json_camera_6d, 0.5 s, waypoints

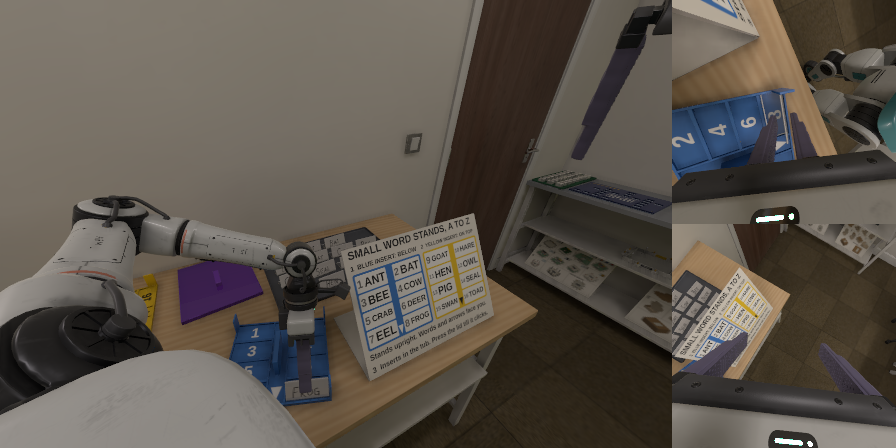R 348 -71 258, 27 64 72, 75 33 -57, 128. L -64 324 519, 3 99 14, 10 13 -99, 24. Base. Camera 587, 0 -87 -50
{"right": {"position": [0.348, -0.071, 0.258], "rotation": [0.599, -0.697, 0.395, 0.754, 0.326, -0.570], "gripper": 0.128}, "left": {"position": [-0.064, 0.324, 0.519], "rotation": [0.995, -0.043, 0.092, 0.097, 0.134, -0.986], "gripper": 0.024}, "base": [0.000, 0.000, 0.000]}

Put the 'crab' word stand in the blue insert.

{"right": {"position": [0.348, -0.071, 0.258], "rotation": [0.599, -0.697, 0.395, 0.754, 0.326, -0.570], "gripper": 0.128}, "left": {"position": [-0.070, 0.230, 0.505], "rotation": [0.992, -0.063, 0.110, 0.118, 0.148, -0.982], "gripper": 0.024}, "base": [0.000, 0.000, 0.000]}
